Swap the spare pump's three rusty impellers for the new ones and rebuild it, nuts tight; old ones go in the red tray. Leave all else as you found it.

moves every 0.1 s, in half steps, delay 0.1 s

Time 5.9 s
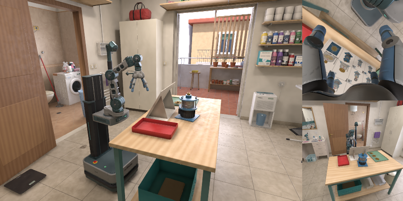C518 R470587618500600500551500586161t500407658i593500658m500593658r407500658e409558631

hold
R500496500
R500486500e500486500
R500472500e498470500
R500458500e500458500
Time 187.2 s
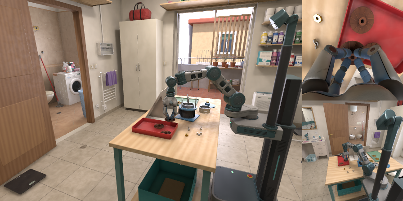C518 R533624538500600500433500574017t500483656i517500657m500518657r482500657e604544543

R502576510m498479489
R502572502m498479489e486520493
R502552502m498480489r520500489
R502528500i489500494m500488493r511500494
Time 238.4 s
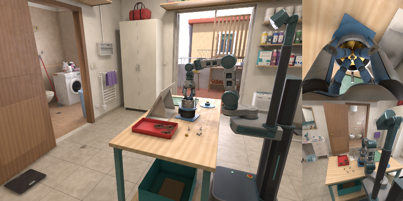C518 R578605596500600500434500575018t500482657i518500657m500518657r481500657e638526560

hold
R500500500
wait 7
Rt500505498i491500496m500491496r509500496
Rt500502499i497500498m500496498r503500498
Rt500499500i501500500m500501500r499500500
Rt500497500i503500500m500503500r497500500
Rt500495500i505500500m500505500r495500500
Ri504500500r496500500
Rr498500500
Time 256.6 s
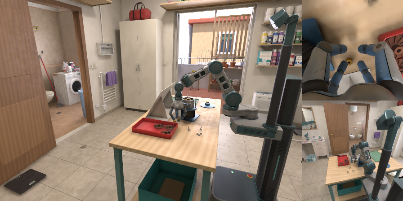C518 R552637565500600500400500494045t500468658i532500657m500532658r468500658e613535557

R486482536
R481488545
R483488541
R489492525
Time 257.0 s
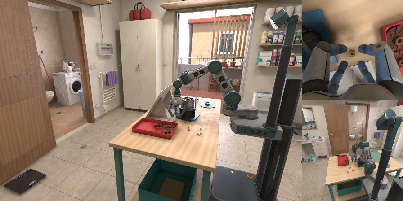C518 R549633572500600500400500494045t500468658i532500657m500532658r468500658e613536561

hold
hold
hold
R500506500t500505500i495500500m500495500r505500500
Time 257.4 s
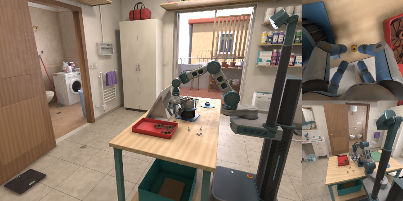C518 R548632575500600500400500494045t500468658i532500657m500532658r468500658e612536563

R500512500500496500500
R498516498500492500500t500501500i499500500m500499500r501500500
R497520497500488500500t500505498i492500497m500491497r509500497
R497520497500486500500t500501500i499500500m500499500r501500500
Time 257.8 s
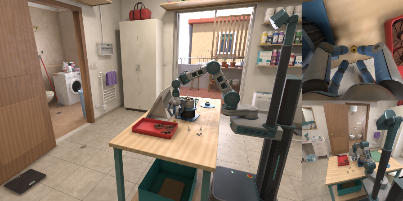C518 R547635575500600500400500490038t500472658i528500657m500528658r471500658e610537563

R497520497500486500500t500506498i492500497m500492497r508500497
R498518498500488500500t500509497i487500495m500487495r513500495
R498518498500492500500t500499501i502500501m500502501r499500501
R498520498t500496502
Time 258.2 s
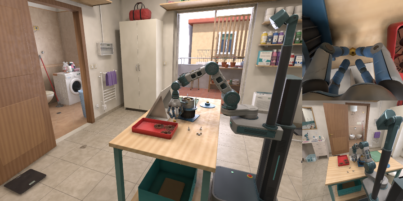C518 R547639574501600500402501481025t500478656i521500655m500521655r479500655e609538563

R500526500
R500528500
R500522500
R500512500r499500500
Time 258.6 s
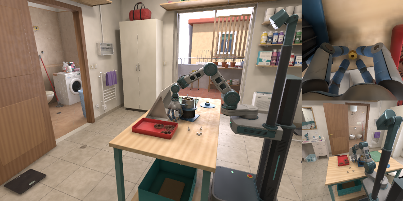C518 R547644574501600500402501480033t500474658i526500657m500526657r475500657e606540563

hold
Rr499500500
hold
Rt500505500i496500500m500495500r504500500
hold
Rt500505500i496500500
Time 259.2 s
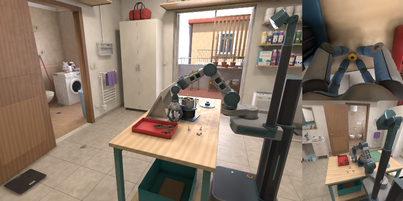C518 R547645574500600500402500480033t500474658i526500657m500526657r474500657e606540564

Rt500505500i495500500m500495500r504500500
Rt500505500m500495500r504500500
Rt500505500i495500500r504500500
Rt500501500i495500500m500500499r500500501
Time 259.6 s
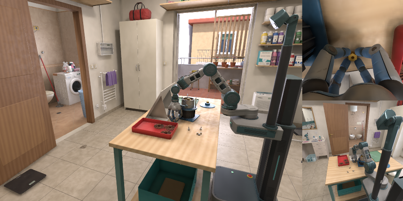C518 R547645574501600500402500480021t500481658i521500657m500520658r479500657e606540564

Rt500504498i495500498m500494497r506500498
Rt500511494i485500492m500483492r516500492
Rt500517490i477500485m500474485r525500485
R502500498t500518490i475500484m500473484r526500484
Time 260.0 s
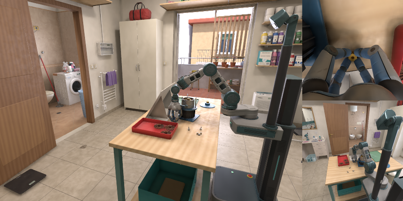C518 R547645574500600500402500480018t500482657i518500657m500519657r481500657e606540564

R502482498
R500458500500498500500t500516491i476500486
R500424502500486502500
R502398502500472500500
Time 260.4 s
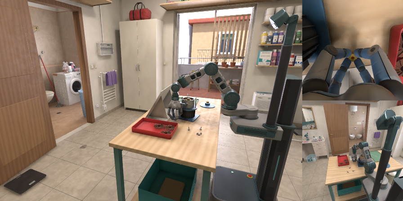C518 R547639574500600500402500478017t500483657i518500656m500518657r482500657e608539563

R506380501500450500500e541472493
R510376500500430500500
R516380500500412498500
R523390503500400498500
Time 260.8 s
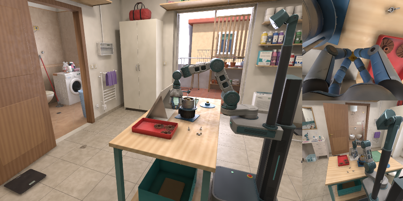C518 R548614574499600500419499441017t500483657i518500656m500518657r482500657e617533562

R534396505500404498500
R544398504500416500500
R561408515500436500500
R574426528502452498500
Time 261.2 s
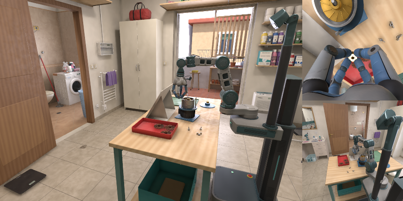C518 R556592575499600500472500404017t500483657i517500656m500518657r482500657e627528564

R578460544502458498500
R572492558500454498500
R561518570500440498500
R548532575500424498500
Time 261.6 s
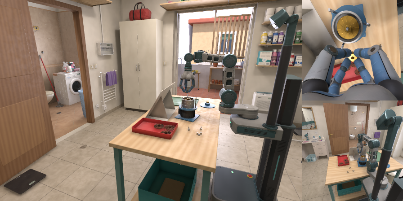C518 R572586585499600500506500400017t500483657i517500656m500518657r482500657e641526568

R529532557502412498500
R514522536502408500500
R506512519500418500500e506502517
R504508509500434500500
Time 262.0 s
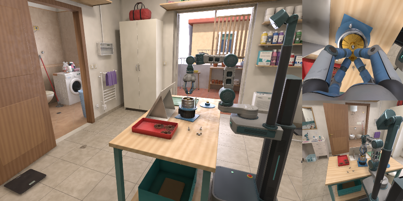C518 R578592596500600500569500428017t500483657i518500656m500518657r482500657e647525576

R501520504500462500500
R500532500
R500524500
R500508500
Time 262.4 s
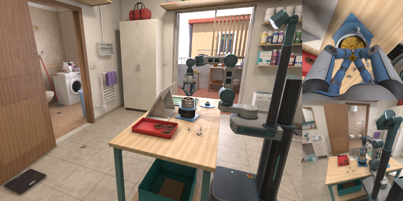C518 R578596596500600500581500441017t500483657i518500656m500518657r482500657e647526577

hold
hold
R500502500
R500506502
R500508502
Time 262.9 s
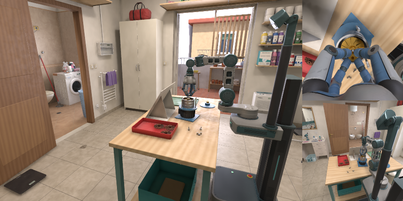C518 R578597596500600500580500440017t500483657i517500656m500518657r482500657e647526577

R500508502
R502508500
R502510500
R500510500
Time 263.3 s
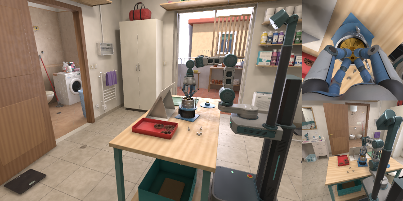C518 R578599597500600500580500440017t500483657i517500656m500518657r482500657e647526577

R500510500
R500508500
R500508500
R500506500
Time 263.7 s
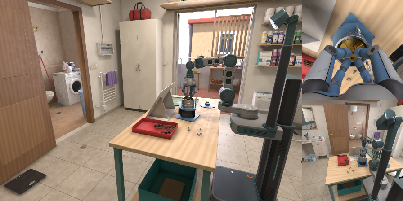C518 R578601597500600500580500440017t500483657i517500656m500518657r482500657e647526577

Rt500515492i476501486m499474485r526501485
Ri476501486m499474485r525501485
Ri476501486m499474485r525501485
Ri476501486m499474485r525501485
R502500500500510500500i476501486m499474485r525501485
R502502500500532500500i476501486m499474485r525501485
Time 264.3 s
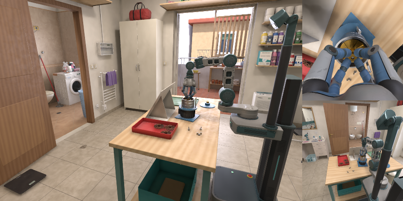C518 R578601597500600500580500440017t500483657i518500657m500518657r482500657e646526577

R500502500500562500500i476501486m499474485r526501485
R500500500500592500500i476501486m498474485r526501485
R500500500502610500500i476501486m498474485r526501485
R500502498502614500500i476501485m498474484r526501484
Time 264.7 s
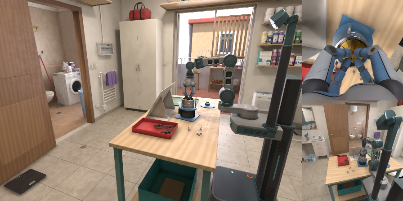C518 R578601597500600500549500413017t500483657i518500657m500518657r482500657e646526575

R500502500500614500500i476501485m498474484r526501484e488500472
R500502500500614500500i476501486m498474485r526501485
R500502500500616500500i476501485m498474484r526501484
R500502500500616500500i476501485m498474484r526501484
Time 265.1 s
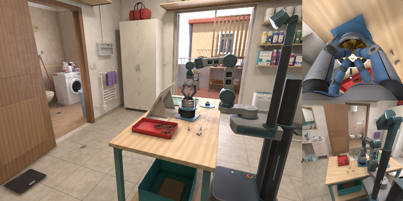C518 R578601597500600500467500406017t500483657i518500657m500518657r482500657e644526570

R500502500500616500500i476501485m498474484r526501484
R500502500500614498500i476501485m498474485r526501484
R500500500500614498500i476501485m498474485r526501484
R500502500500616500500i476501485m498474484r526501484
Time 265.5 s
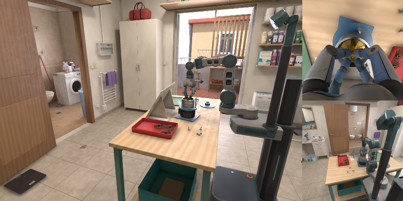C518 R578601597500600500407500463017t500483657i518500656m500518657r482500657e642526566

R500502500500616500500i476501485m498474484r526501484
R500500500500614500500i476501485m498474484r526501484
R500500500500614500500i476501485m498474484r526501484
R500500500500616500500i476501485m498474485r526501484
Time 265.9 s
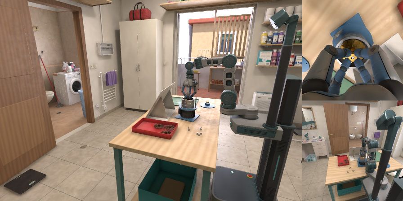C518 R578602596500600500411500546017t500483657i518500657m500518657r482500657e641526563

R500502502500616500500i476501485m498474485r526501484
R500502502500614500500i476501485m498474484r526501484
R500500502500614500500i476501485m498474484r526501484
R500500502500616500500i476501485m498474485r526501484
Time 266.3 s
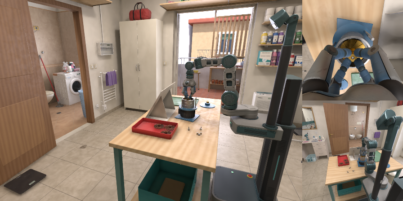C518 R578602596500600500475500597017t500483657i518500657m500518657r482500657e639526560

R500502500500616502500i476501485m498474485r526501484
R502502500500614502500i476501485m498474484r526501484
R502500500500614500500i476501485m498474484r526501484
R500500500500616500500i476501485m498474484r525501484
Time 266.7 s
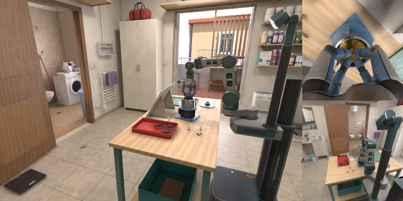C518 R578602596499600500557500582017t500483657i518500657m500518657r482500657e638526558

R502502500500616500500i476501485m498474484r525501484
R502500500500614500500i476501485m498474485r526501484
R502500500500590500500i476501486m498474485r525501485
R502500500500544500500i476501486m498474485r525501485
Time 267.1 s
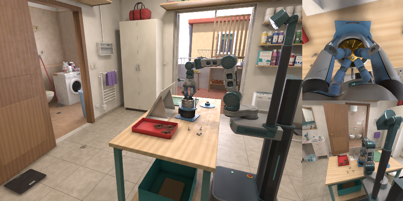C518 R578602597500600500599500512017t500483657i518500656m500518657r482500656e637527557

R502500500500512500500i476501485m498474485r525501484
Ri476501485m498475485r525501484
Ri476501485m498474485r525501484
R502500500500494500500t500508496i487501493m499487493r513501493
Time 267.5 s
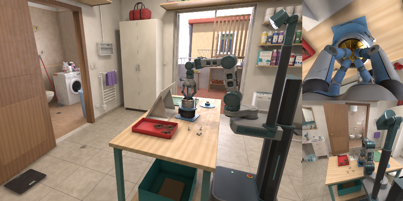C518 R578602597500600500600500491017t500483657i518500656m500518657r482500656e637527557

R502500500500490500500t500499500i500500501m500499500r500500501
R502500500500464500500t500498500i502500500m500502500r498500500
R502502500500420500500t500496500i504500500m500504500r496500500
R500502500500390500500t500494500i506500500m500506500r494500500e498500502
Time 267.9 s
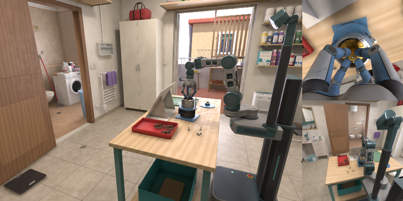C518 R578602597500600500600500503020t500480657i519500657m500519657r480500657e638527557

R500500500500382500500t500494500i506500500m500507500
R500498500500382500500i504500500m500504500
R500500502500380500500t500499500i502500500
R498500502500380500500
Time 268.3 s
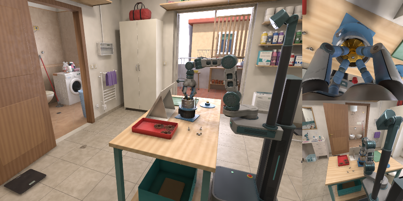C518 R578602597500600500556500583034t500474657i525500657m500526657r475500657e638526558

R500500498500382500500
R500500500500382500500
R500500500500382500500
R500500500500382500500
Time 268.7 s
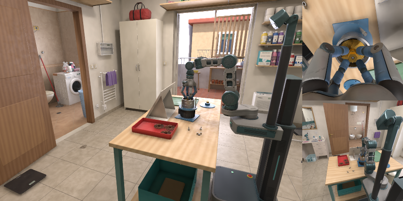C518 R578602596499600500483500599033t500474657i526500657m500526657r474500657e639526560

R500500500500380500500
R500500502500380498500
R500500502500382498500
R500500500500382500500e504500509
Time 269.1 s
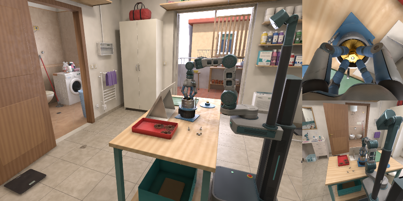C518 R578602597500600500413500549033t500474657i526500657m500526657r474500657e641526563

R500500500500382500500
R500500498500382500500
R500500500500382500500
R500500502500382500500
